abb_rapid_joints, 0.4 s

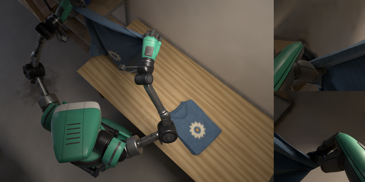R joints 126 43 -61 93 -129 58 -137, 593 -124 1438, 84 22 -50, 48 13 86, 0, tips 17 49 120, 21 62 127, 4 57 126, -12 49 122, -28 52 109. L joints 123 56 -57 91 66 -51 27, 597 248 1436, 84 -23 -50, -48 12 -87, 0, tips 17 -39 125, 22 -52 126, 4 -47 125, -12 -47 122, -28 -49 109. Torso joints 190. Base. Camera 142 -288 2077, 28 14 -95, 46 -89 0
T_ROB_R: MoveAbsJ [126.3,42.6,-60.6,93.3,-128.9,58.0,-137.0], vmax, fine, tool0;
T_ROB_R: g_MoveTo 0.0;
T_ROB_R: Set_thumb [17.1,48.8,120.4];
T_ROB_R: Set_index [20.7,61.8,127.1];
T_ROB_R: Set_middle [3.8,56.8,125.8];
T_ROB_R: Set_ring [-12.1,49.2,121.9];
T_ROB_R: Set_little [-27.6,51.8,109.5];
T_ROB_L: MoveAbsJ [123.3,56.2,-57.2,90.6,65.8,-50.6,27.3], vmax, fine, tool0;
T_ROB_L: g_MoveTo 0.0;
T_ROB_L: Set_thumb [17.2,-39.4,124.7];
T_ROB_L: Set_index [21.9,-51.7,126.1];
T_ROB_L: Set_middle [4.4,-47.4,124.9];
T_ROB_L: Set_ring [-12.5,-47.3,121.8];
T_ROB_L: Set_little [-28.0,-49.0,108.7];
Set_torso [189.6];
Set_base [0.0,0.0,0.0];

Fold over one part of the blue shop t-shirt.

T_ROB_R: Set_thumb [21.5,80.2,99.4];
T_ROB_R: Set_index [19.6,30.1,112.4];
T_ROB_R: Set_middle [4.9,42.8,118.4];
T_ROB_R: Set_ring [-12.1,49.1,122.0];
T_ROB_R: Set_little [-27.4,52.5,109.5];
T_ROB_L: Set_thumb [22.3,-85.6,95.7];
T_ROB_L: Set_index [17.8,-23.0,110.8];
T_ROB_L: Set_middle [5.5,-35.9,118.1];
T_ROB_L: Set_ring [-12.5,-47.2,121.8];
